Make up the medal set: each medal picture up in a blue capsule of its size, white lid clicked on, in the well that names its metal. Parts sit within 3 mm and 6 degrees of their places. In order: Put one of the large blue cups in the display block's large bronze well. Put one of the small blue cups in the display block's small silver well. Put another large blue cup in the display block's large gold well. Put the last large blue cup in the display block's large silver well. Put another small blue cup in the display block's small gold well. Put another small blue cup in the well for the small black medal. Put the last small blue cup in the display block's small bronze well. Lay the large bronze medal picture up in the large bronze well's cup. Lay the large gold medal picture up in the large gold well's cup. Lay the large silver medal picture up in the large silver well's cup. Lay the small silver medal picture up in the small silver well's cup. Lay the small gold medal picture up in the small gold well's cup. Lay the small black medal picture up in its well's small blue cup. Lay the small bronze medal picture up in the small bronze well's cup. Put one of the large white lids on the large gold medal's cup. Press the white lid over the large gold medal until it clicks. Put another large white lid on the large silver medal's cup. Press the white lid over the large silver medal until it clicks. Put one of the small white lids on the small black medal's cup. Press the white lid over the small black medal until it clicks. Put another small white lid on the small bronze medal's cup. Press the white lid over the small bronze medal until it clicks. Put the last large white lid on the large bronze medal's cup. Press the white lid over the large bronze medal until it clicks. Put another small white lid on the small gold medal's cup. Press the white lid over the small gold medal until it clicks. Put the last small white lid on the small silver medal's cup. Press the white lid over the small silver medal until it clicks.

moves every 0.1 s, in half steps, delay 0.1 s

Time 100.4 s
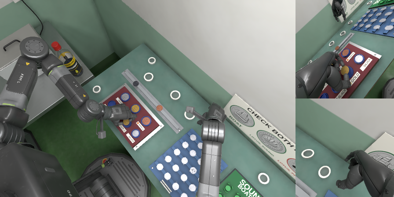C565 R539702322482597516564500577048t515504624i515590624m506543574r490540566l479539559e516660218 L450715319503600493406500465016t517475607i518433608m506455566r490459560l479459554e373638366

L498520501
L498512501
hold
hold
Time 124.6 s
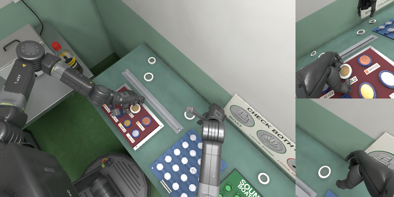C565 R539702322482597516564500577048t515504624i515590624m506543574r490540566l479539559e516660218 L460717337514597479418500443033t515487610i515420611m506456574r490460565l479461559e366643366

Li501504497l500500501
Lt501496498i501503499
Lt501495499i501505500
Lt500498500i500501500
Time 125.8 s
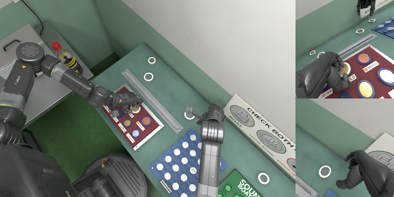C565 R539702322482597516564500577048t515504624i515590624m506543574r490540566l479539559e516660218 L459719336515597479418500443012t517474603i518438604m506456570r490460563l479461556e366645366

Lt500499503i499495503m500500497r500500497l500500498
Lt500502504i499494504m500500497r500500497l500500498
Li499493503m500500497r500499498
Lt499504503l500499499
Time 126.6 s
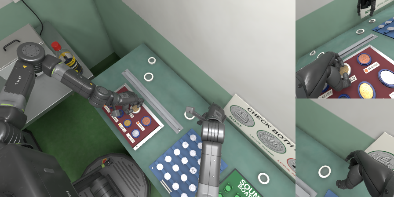C565 R539702322482597516564500577048t515504624i515590624m506543574r490540566l479539559e516660218 L460718336515597480418501443012t518473603i518435605m506456567r490459560l478460554e366645366

L502466505501502502500t498523518i497478517m500500506r500500504
L503466516501504502500t497522512i498480511m500500504l500501504
L511468545501510502500t496518504i499490503m500500502r500500502l500500502
L524468579500516500500t498506501i500498501r500500502
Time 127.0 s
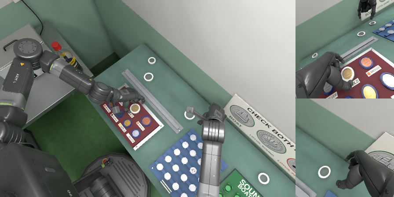C565 R540702322481597516564500577048t515504624i515590624m506543574r490540566l479539559e516660218 L461712340513597480416500445048t515496624i515410624m506457574r490459564l478461559e365638367

L534476603500522500500t500501500
L538486612499524498500t501498500r500501501e526458499
L538496610499522498500e537468499
L536502607502520499500e539490498
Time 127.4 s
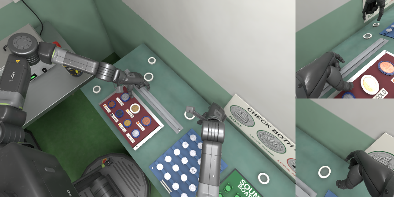C565 R539702322482597516564500577048t515504624i515590624m506543574r490540566l479539559e516660218 L467709358510597477410499456048t515497624i515410625m506457574r490460566l479461559e367633367

L534512603502520499500
L535520598502520499500
L526534580500518500500
L518540556502516499500
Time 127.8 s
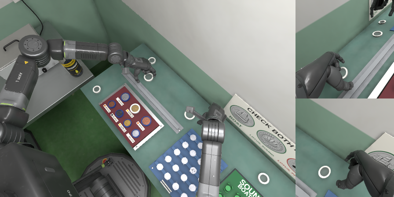C565 R539702322482597516564500577048t515504624i515590624m506543574r490540566l479539559e516660218 L474713380507597476405499469048t515496624i515411625m506457574r490460566l479461559e377639366

L508532527502510499500
hold
hold
hold
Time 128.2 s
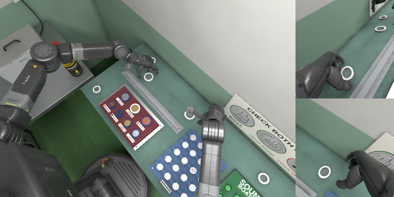C565 R539702322482597516564500577048t515504624i515590624m506543574r490540566l479539559e516660218 L475717383506597476404500474048t515496624i515411625m506457574r490460566l479461559e380644365

hold
L499512498t500497497i500505493
L499524498t500495493
L499532498i500503492
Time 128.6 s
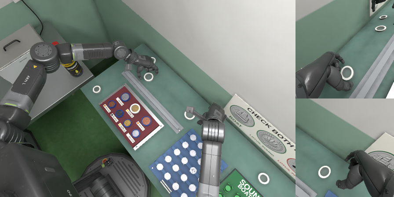C565 R539702322482597516564500577048t515504624i515590624m506543574r490540566l479539559e516660218 L475720383506597476404500474042t515493621i515416619m506457574r490460566l479461559e380646365

L499524498t499497493i500503492
L498520496t500495491i501504492
L498516496t500494492i501504493
Lt500494494i501505496
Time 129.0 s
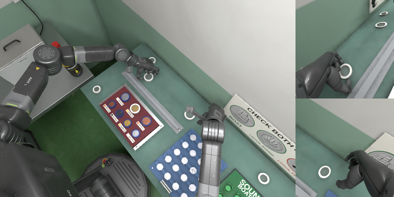C565 R539702322482597516564500577048t515504624i515590624m506543574r490540566l479539559e516660218 L475724383506597476404500474034t516487610i516420610m506457574r490460566l479461559e381649364

Lt500495496i500505498
L499500498t500494498i500504499
Lt500498500i500501500m500500499
Li500502500m500500497r500500498l500500498
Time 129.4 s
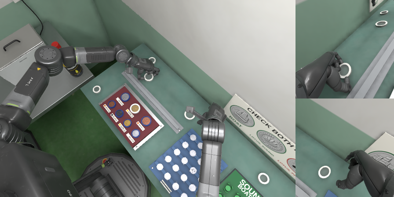C565 R539702322481597516564500577048t515504624i515590624m506543574r490540566l479539559e516660218 L475725383506597476404500474030t516484607i516422608m506456574r490460566l479461559e381649364

Lr500500497
L499494498m500500497r500500497l501500497
L499490498m500500497r500500497
L499474498m500500497l500500498
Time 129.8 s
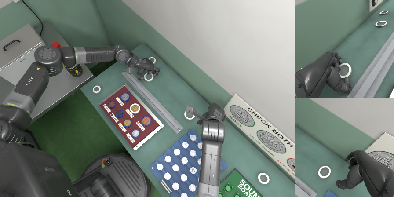C565 R539702322482597516564500577048t515504624i515590624m506543574r490540566l479539559e516660218 L475724383506597476404500474030t516484608i516422608m506456570r490460562l479460556e381649364

L496458495e492470506
L480442480500496500500t500498500m500500498r500499499l500499498
L463438461500492500500
L443444440500490500500
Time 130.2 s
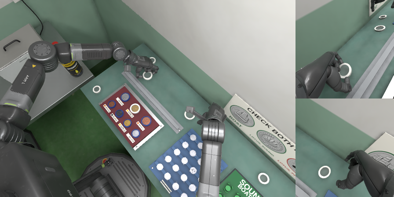C565 R539702322481597516564500577048t515504624i515590624m506543574r490540566l479539559e516660218 L472715380507597477404500471030t516484608i516422608m506456567r490460561l479460554e375640366

L430458426500490500500r499499499
L422474416500488500500e419448499
L421486415497488499500e423464494
L422498416497488499500
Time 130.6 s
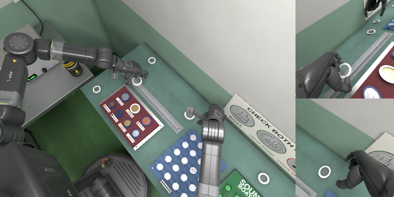C565 R539702322482597516564500577048t515504624i515590624m506543574r490540566l479539559e516660218 L458709366509597478407501464030t516484608i516422608m506456567r490459560l479459554e359630366

L427508423498490501500
L442520438498492501500
L461526456500494500500
L481520476500496500500
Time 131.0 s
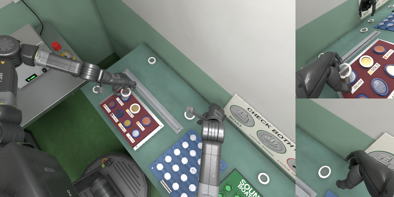C565 R539702322482597516564500577048t515504624i515590624m506543574r490540566l479539559e516660218 L447713354511597478409501459030t516484608i516422608m506456567r490459560l479459554e348634364

L493508488
hold
hold
hold
L499508498
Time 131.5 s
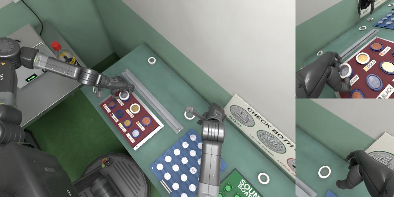C565 R539702322482597516564500577048t515504624i515590624m506543574r490540566l479539559e516660218 L446714353511597478409501458030t516484608i516422608m506456567r490459560l479459554e347635364

L499520498499500503500
L499524498
L499520498
L499512498
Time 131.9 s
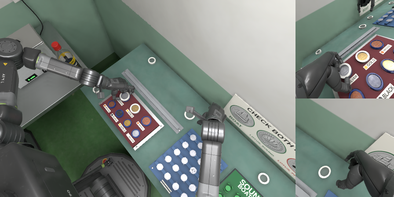C565 R539702322482597516564500577048t515504624i515590624m506543574r490540566l479539559e516660218 L446718353510597477409499458030t516484608i516422608m506456567r490459560l479459554e349636365

L499506498
L499502498
hold
hold
hold
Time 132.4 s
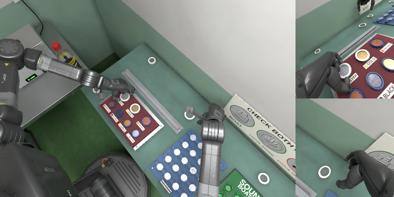C565 R539702322482597516564500577048t515504624i515590624m506543574r490540566l479539559e516660218 L446719353510597477409499458030t516484608i516422608m506456567r490459560l479459554e349637365

L499500498t500499500i500501500
Lt500499500i500500501
Lt500501502i500499502
L499498498t499502503i499498503
L499488498
L501480497t500501501
L501482497m500500502r500500502l500500502
Lt500501500i500499500m500500505r500501503l500501504
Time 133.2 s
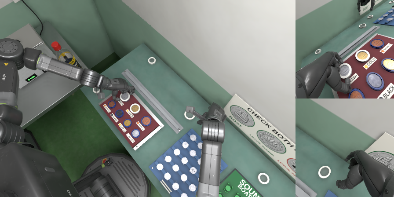C565 R539702322482597516564500577048t515504624i515590624m506543574r490540566l479539559e516660218 L446717353510597477409499458034t516487611i515420611m506456567r490459560l479459554e349636365

L499496498m500500505r500501505
Lm500500504r500501503l501501503
Lr500500502l500500502
L499496498t501495496i501505496m500500502r500500502l500500502
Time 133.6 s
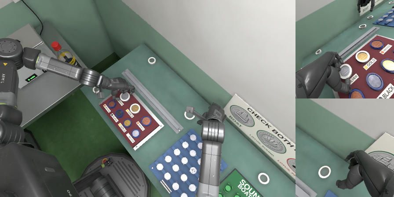C565 R539702322482597516564500577048t515504624i515590624m506543574r490540566l479539559e516660218 L446717353510597477409499458035t516487611i515419611m506457573r490460565l479461559e348636365

hold
L499494498i501504497
L499496498t500496498i500503499
Lt500498499i500501500
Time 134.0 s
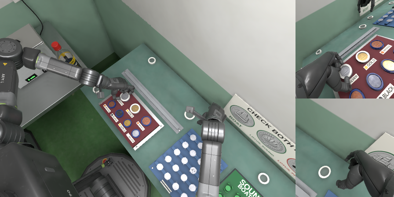C565 R539702322482597516564500577048t515504624i515590624m506543574r490540566l479539559e516660218 L446716353510597477409499458027t516483607i516424608m506457574r490460566l478461560e348636365

Lt500495499i501505499m500500498r500500498l501500498
L499504498t500497500i500503500m500499500r500500499l501500500
L498514496t500497500i500504499m500500499l501500499
L498522496t500501501i500500501m500500501r500500501l500500501
